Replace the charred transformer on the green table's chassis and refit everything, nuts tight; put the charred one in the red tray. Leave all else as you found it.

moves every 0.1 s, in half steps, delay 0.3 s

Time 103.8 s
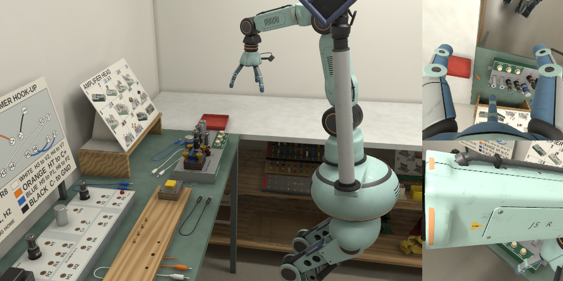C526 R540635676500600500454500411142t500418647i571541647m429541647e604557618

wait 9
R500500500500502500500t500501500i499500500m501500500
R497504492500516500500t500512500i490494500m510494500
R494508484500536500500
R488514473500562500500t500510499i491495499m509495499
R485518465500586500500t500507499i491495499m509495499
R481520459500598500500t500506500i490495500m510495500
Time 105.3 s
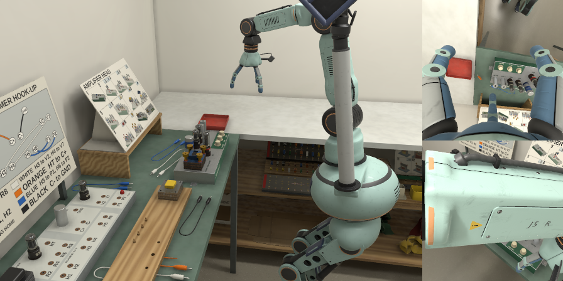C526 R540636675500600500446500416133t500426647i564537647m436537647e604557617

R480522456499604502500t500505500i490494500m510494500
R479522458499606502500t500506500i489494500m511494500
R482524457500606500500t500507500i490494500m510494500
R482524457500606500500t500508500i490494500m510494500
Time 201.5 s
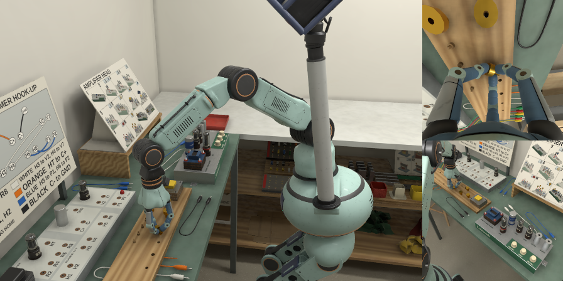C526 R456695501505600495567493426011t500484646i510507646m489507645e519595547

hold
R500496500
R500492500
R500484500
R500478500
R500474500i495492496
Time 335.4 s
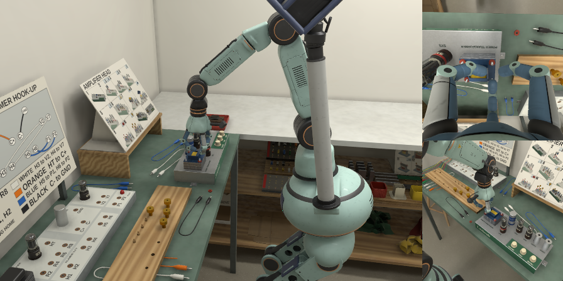C526 R486672586500600500434500425023t500481633i517510632m483510633e558560585

R530552443500550500500
R517574468498530499500
R505586489
R501572498
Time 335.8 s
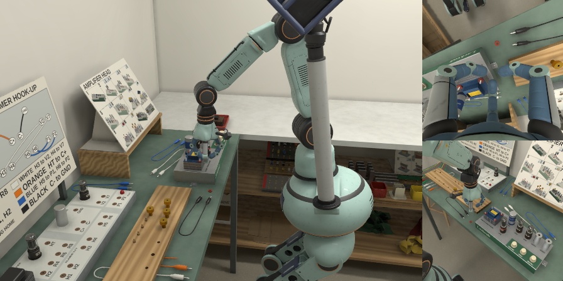C526 R494675572500600500409500459023t500481633i517510632m483510633e561558583

R500546500
R502522501
R502506501
hold
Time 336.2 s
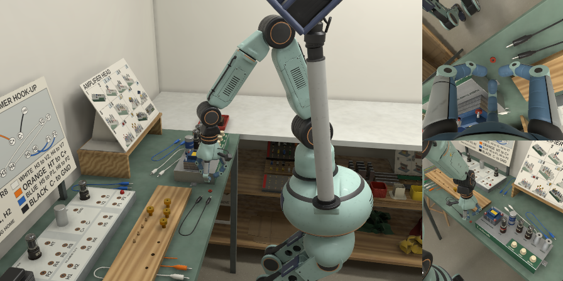C526 R496693567500600500404500471023t500481633i517510632m483510633e549563580

hold
R498514499
R498528499
R498536499
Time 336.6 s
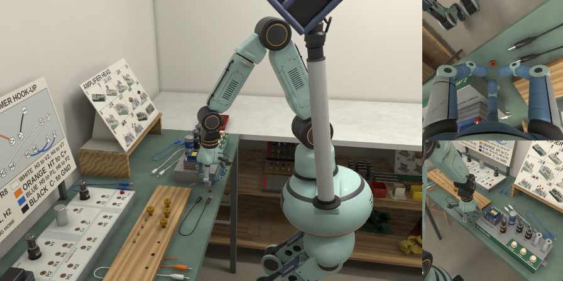C526 R496694567500600500404500471023t500481633i517510632m483510633e549563580

R498540499
R500532500
R500520500
R500510500
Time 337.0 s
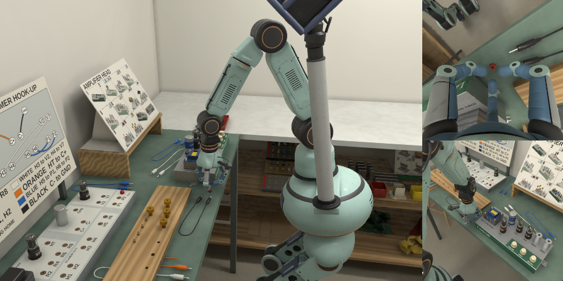C526 R496700567500600500404500471023t500481633i517510632m483510633e544565580

hold
R500500500
hold
Rt500505500i496497500m505497500
